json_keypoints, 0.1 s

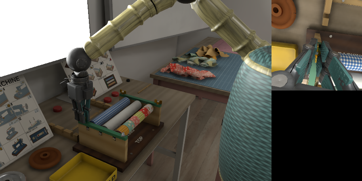R 667 276 891, 0 0 -100, -5 -100 0, 10. Base. Camera 19 851 1394, 52 -75 -41, -81 -58 4
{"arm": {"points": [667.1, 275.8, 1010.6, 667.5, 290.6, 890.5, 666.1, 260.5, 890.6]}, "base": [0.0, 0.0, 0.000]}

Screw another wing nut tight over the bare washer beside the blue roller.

{"arm": {"points": [666.7, 276.2, 1009.8, 657.8, 305.7, 889.8, 675.2, 245.9, 889.9]}}
